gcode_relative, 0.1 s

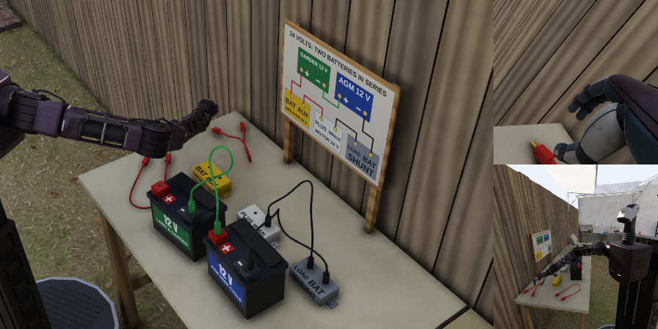R 601 -364 907, 50 15 -85, 84 15 52, 38, tips 12 14 104, 20 65 105, 5 64 105, -8 34 55, -18 33 50. Base. Camera -838 -1191 2115, 69 32 -65, 42 -91 0

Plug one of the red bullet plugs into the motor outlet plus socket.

G91 G1 X4.3 Y-5.1 Z-3.2 A1.8 B2.1 C-2.8 S37.8
